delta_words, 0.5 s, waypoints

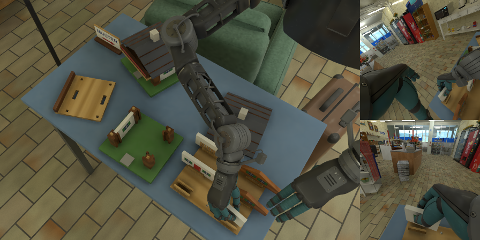R 152 869 202, 37 86 -34, -67 0 -75, 9, tips 15 33 125, 21 56 126, 4 58 125, -13 57 122. L 249 652 192, -8 100 3, 88 6 48, 96, tips 15 12 123, 21 -106 124, 4 -106 125, -13 -107 122. Base. Camera 960, 0 87 50, 100 -1 0

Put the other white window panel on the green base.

R left 98 up 51 away 97 tipnear 1 cw 34 tipright 1 close 9t500506498i500496499m500499500r500498499 L right 0 B500500500
